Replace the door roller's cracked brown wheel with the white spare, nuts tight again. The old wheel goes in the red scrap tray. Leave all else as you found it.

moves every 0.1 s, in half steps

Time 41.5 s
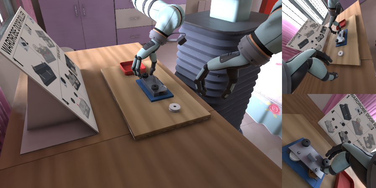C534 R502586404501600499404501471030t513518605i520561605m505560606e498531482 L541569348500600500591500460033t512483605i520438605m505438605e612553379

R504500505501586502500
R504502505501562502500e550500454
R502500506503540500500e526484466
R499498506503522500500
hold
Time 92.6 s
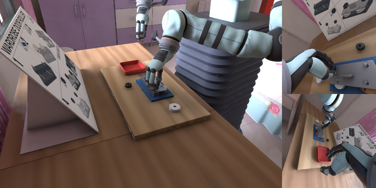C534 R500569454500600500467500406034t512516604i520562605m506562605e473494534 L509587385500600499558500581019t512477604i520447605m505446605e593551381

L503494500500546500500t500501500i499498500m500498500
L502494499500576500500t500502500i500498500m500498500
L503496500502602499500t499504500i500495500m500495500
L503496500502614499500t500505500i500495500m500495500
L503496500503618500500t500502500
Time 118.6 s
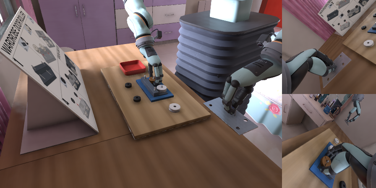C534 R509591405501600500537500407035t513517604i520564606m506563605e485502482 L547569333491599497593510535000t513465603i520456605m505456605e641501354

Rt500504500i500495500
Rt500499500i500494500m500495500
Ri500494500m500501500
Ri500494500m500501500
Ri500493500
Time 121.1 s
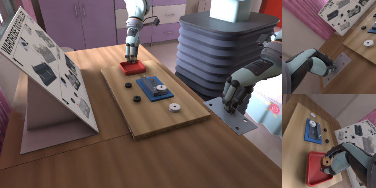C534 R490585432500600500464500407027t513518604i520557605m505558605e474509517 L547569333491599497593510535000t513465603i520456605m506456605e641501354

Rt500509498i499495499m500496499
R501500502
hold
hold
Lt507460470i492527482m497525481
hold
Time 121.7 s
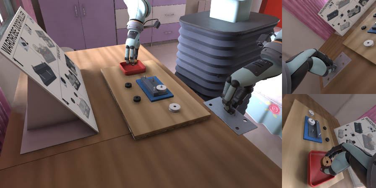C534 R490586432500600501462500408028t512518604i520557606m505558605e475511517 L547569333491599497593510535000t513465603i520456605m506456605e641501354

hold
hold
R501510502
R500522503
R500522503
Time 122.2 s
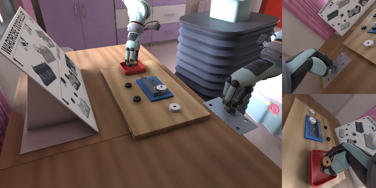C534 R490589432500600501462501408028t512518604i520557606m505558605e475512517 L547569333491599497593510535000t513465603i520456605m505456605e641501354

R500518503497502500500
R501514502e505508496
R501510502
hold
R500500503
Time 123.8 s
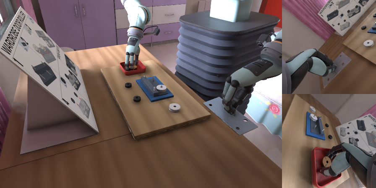C534 R490593432500600500461500408038t512513604i519563605m505564605e476515516 L547569333491599497593510535000t513465603i520456605m505456605e641501354

R501478502t500499500i500503500m500501500
R500466503t500502500m500501500
R501454502t501503500i500501500
R505450493500498500500
R509454485
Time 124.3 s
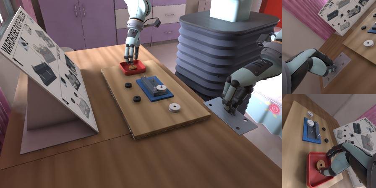C534 R490584431500600499461499408040t512513604i520565605m505565605e474509517 L547569333491599497593510535000t513465603i520456605m505456605e641501354

R514464473500496500500 Lt506461470
R523472458500494500500
R533482439500494500500e510494433
R542492422500494500500e520502414
R547496412500494500500e529508409
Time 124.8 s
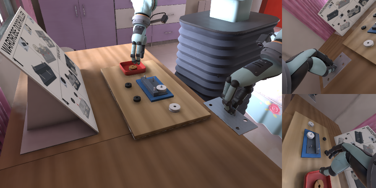C534 R498578417500600500466500406039t513513604i520565605m505565605e476506502 L547569333491600497593510535000t513466603i520456605m505456605e641501354

R549496408500492500500e536508408
R549496408498492501500e543508411
R549496408498492501500
R549496408498492501500
R549496408497492500500
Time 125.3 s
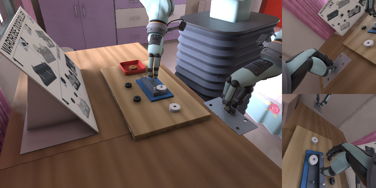C534 R511578391500600501473501404039t513513604i520565605m505565605e489508477 L547569333491600497593510535000t513466603i520456605m505456605e641501354

R547496412497494500500
R542498419498494501500
R535502432498494501500
R528508449497494500500
R519520466
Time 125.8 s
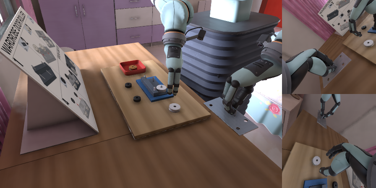C534 R522579370500600501479502402039t513513604i520565605m505565605e509512461 L547569333491599497593510535000t513466603i520456605m505456605e641501354

R510528481497498503500
R503528495497498503500
R501522502
R500512503
R501504504
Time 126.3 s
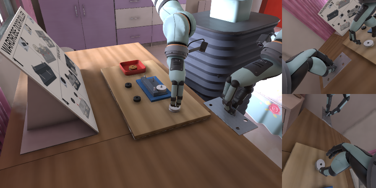C534 R523586367500600500480500402039t513513604i520565605m505565605e516516458 L547569333491599497593510535000t513466603i520456605m505456605e641501354

hold
R499496506500500500500
hold
hold
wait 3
Lt506461471i492527481
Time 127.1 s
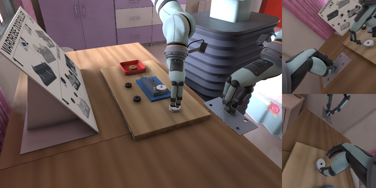C534 R523587367500600500480500402039t513513604i520565605m505565605e516517459 L547569333491599497593510535000t513466603i520456605m505456605e641501354

hold
hold
R502506506t500496500i500504500m500504500
R501518507
R501522507
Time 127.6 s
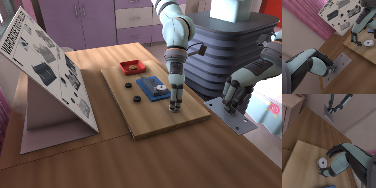C534 R523590367500600501480500402045t513511604i520569605m505568605e517518459 L547569333491599497593510535000t513466603i520456605m505456605e641501354

R501520504
R503516503
R501510504
R501504504
hold
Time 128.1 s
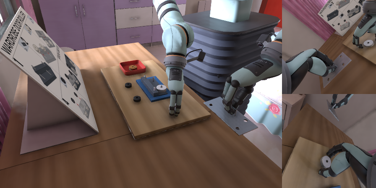C534 R523594367500600500480500402047t513510604i520569605m505569605e521521458 L547569333491599497593510535000t513466603i520456605m505456605e641501354

hold
Rt500504500i500497500m500497500
Rt500506500i500495500m500495500
hold
Rt500505500i500495500m500495500
Rt500504500i500495500m500495500
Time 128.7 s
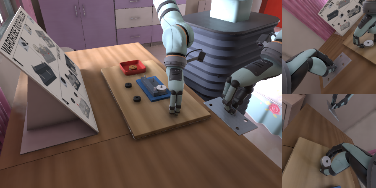C534 R523594367500600500480500402035t513516604i520564605m505563605e522521458 L547569333491599497593510535000t513466603i520456605m505456605e641501354

Rt500504500i500495500m500495500
Rt500504500i500495500m500495500
Rt500499500i500494500m501500500
Ri500494500m500501500
Rt500504499i500498499m500498499
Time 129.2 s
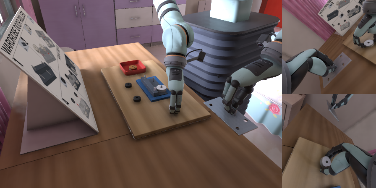C534 R523594367500600500480500402031t513516605i520558606m506560605e522521458 L547569333491599497593510535000t513466603i520456605m505456605e641501354

Rt501511498i500497499m500495499
Rt501515497i500496498m500493498
R502494506t501511498i499497499m500495499
R502478506i499496499
R501460504e473474502
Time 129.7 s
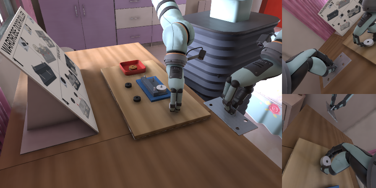C534 R523591367500600500480500402028t513519604i520559605m506559605e520520458 L547569333491599497593510535000t513466603i520456605m505456605e641501354

R499448508499498498500e463466502
R499446514499494498500e456466510
R495454525500486500500
R488466539500478500500t501512498i500495499m499494498
R480480558500472497500t501513497i499494499m499493498
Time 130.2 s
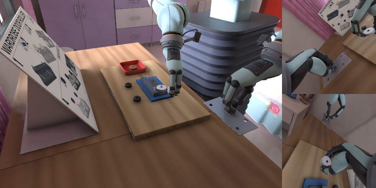C534 R521580373500600499493499400028t513519604i520559605m505559605e506512463 L547569333491599497593510535000t513466603i520456605m505456605e640501354

R475490574500470497500t501514497
R471496588500468500500
R468498596502466499500t501513497
R468498593502468499500e440482569
R472500585502470499500
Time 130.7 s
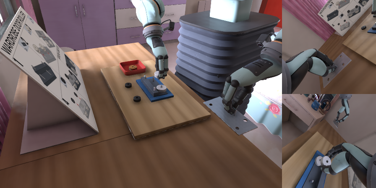C534 R512580396500600499522499403027t513519604i519559605m505559605e486509482 L547569333491599497593510535000t513466603i520456605m505456605e641501354

R479504569502472499500
R485510551502476499500
R492516528502486499500
R499516511502494499500t500511498
R499510506t500509498i500495499m500495498
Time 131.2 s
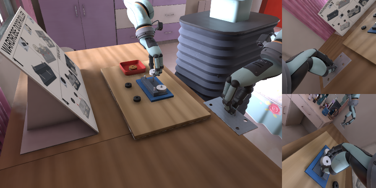C534 R510584405501600500537500407028t513519604i519559605m505559605e481509491 L547569333491599497593510535000t513466603i520456605m505456605e641501354

R500504503
Ri500496499
hold
hold
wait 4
R501500504
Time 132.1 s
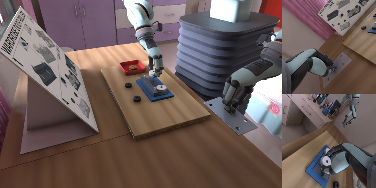C534 R509585405501600500537500407028t513519604i520559605m505559605e482510490 L547569333491599497593510535000t513466603i520456605m505456605e641501354

R502502506
R502502506
R502502506
R501502504
R500502500
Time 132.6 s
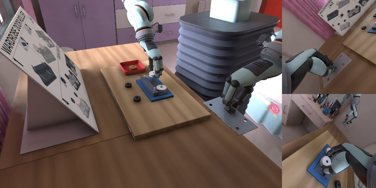C534 R509586406500600500537500407028t513519604i520559605m505559605e482511491 L547569333491599497593510535000t513466603i520456605m505456605e641501354

Lt506461472i492528480m497525480
R500500500
R500500500
R501500502
R501502502
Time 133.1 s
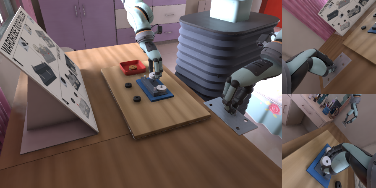C534 R509587405501600500537500407028t513519604i520559605m505559605e482512490 L547569333491599497593510535000t513466603i520457605m505457605e641501354

R503504503
hold
hold
R500496503
hold
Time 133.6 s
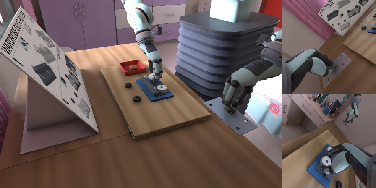C534 R509588405501600500537500407028t513519604i520559605m505559605e483512490 L547569333491599497593510535000t513466603i520457605m505457605e641501354

R500498503
R503506503
R503512503
R500514503
R500512503
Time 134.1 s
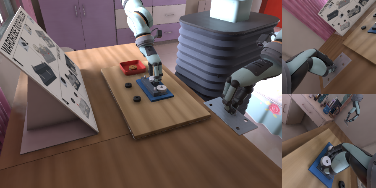C534 R509591405501600500536500407028t513519604i520559605m505559605e483514490 L547569333491599497593510535000t513466603i520457605m505457605e641501354

hold
hold
R503498503498498501500t501508499m501496499
Rt500503500i500499500m500498500
R501498504500500500500t500499500i500501500m500501500
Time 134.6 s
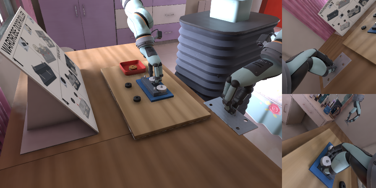C534 R509591405500600500537500407029t512518605i520559605m505559605e484515490 L547569333491599497593510535000t513466603i520457605m505457605e641501354

R500498503t500499500i500502500m499501500
Rt500498500i500502500m500502500
Rt500498500i500503500m500503500
R503496503t500494500i500506500m500506500
R503494503t500495500i500507500m500507500
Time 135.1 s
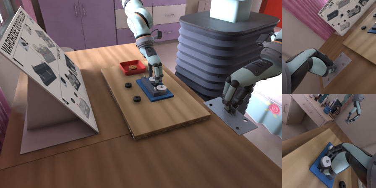C534 R509591405500600500537500407038t512514605i520564605m505564605e484515490 L547569333491599497593510535000t513466603i520457605m505457605e641501354

R501488502
R500478503i500502500m500502500 L499496506
R501464504 L491496520
R501452504 L482498538498500501500
R500448513 L468500559
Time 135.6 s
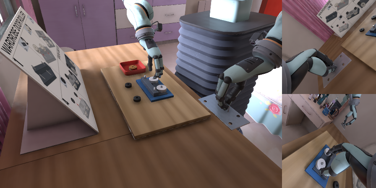C534 R509583405500600500537500407044t512511605i520568605m505568605e482510491 L544570339490599496593511535000t513466603i520457605m505457605e640503354

R498452523500502500500 L460504577500500503500
R493462536500512500500 L453504585498500504500e468556503
R491472552500524500500 L453504588
R489480571502534499500 L453502588498500504500
R486482587502544499500 L451504589498500504500
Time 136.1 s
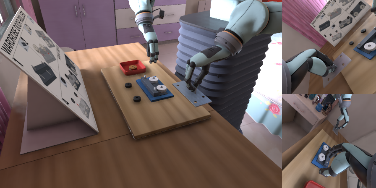C534 R507575419500600500517500401044t512511605i520568605m505568605e476504503 L530572361487599495593514535000t513466603i520457605m505457605e631519355

R483482596500552500500 L451504589497500503500
R482482598500556500500 L453502588498500504500
R482482598501556502500 L453504588498502504500
R483482594503556500500 L453504585498502504500
R485486582502554499500 L455506584498500504500e432550537
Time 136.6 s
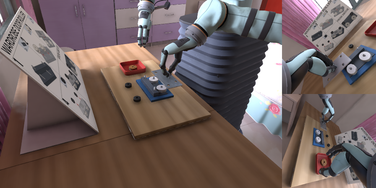C534 R501570445500600499465499406044t512511605i520568605m505568605e474508529 L517574385484598493592517534000t513466603i520457605m505457605e615537363

R489488569503550500500 L458508578
R492492550503544500500 L468512562498500501500
R495494532501534502500 L479516543
R498496517501520502500 L491520523500500503500
L498520507
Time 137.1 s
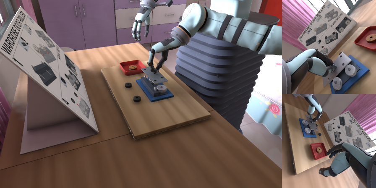C534 R499569455499600500438499422044t512511605i520568605m505568605e476510536 L510579397483598492592519535000t513466603i520457605m505457605e604546372

L503512500
L503504500
hold
L501496502
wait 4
R503498500 L502496499
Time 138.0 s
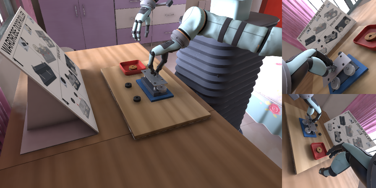C534 R499569455499600500438500422044t512511605i520568605m505568605e476510536 L510581397482598492592519534000t513466603i520457605m505457605e604547372

L503498497
hold
R503498500
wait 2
L503498503
L504502505499502498500
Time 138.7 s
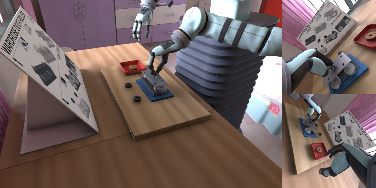C534 R500569454499600500438500422044t512511605i520568605m505568605e476511535 L510581397482598492592519534000t513466603i520457605m505457605e605547372

L504504505
L503502503
L503500500
L500500497
L499500498
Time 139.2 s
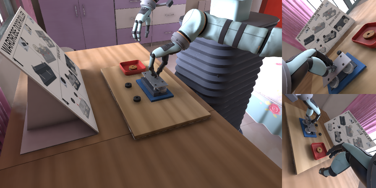C534 R500569454499600500438500422044t512511605i520568605m505568605e476511535 L510583397483598492592519534000t513466603i520457605m505457605e605547372

L499500498
L499500498
L500500497
L502502499
L501502502
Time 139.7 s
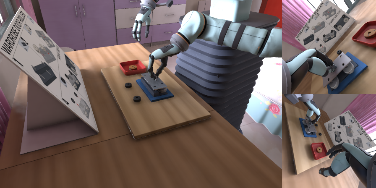C534 R500569454499600500438500422044t512511605i520568605m505568605e476511535 L510584397483598492592519534000t513466603i520457605m505457605e605547372

L503500503
hold
hold
hold
L501502502
L501508502
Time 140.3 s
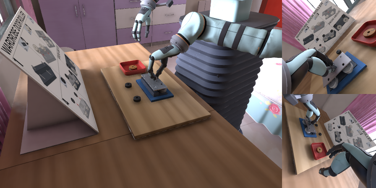C534 R500569454499600500438500422044t512511605i520568605m505568605e476511535 L510585397483598492592519534000t513466603i520457605m505457605e605548373

L503510500
L503506500
L501502502
hold
hold
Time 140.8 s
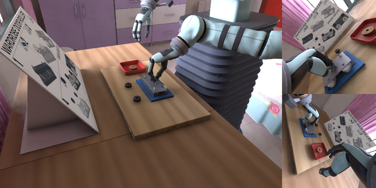C534 R500569454499600500438500421044t512511605i520568605m505568605e476511535 L510587397483598492592519534000t513466603i520457605m505457605e605548373

Lt505468482i494522487m498520486
Lt501488496i498508497m499507496
Lt500501500i500499500m500499500
Li500498500
Lt500501499m500498499
Lt500501499i500498499m500498499
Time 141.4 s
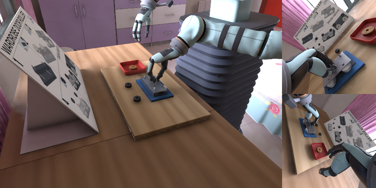C534 R500569454499600500438500422044t512511605i520568605m505568605e476511535 L510587397483598492592519534003t512469604i520454605m505454605e605548373

L502496499t500505500i500494500m500493500
L502494499t500512501i500488500m500488501
L501486502t500514501i500485501m500485501e496492493
L501476502t500510500
L496468495t500505500
